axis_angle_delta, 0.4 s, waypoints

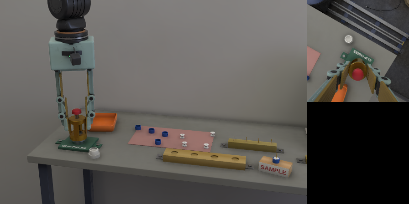R 811 -400 78, 0 0 -100, 93 37 0, 48. Camera 331 643 544, 22 -91 -34, -97 -23 0

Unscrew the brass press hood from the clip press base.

position: 0.0 0.0 0.0; rotation: 0.00 0.00 1.00 28.1; gripper: 6.3
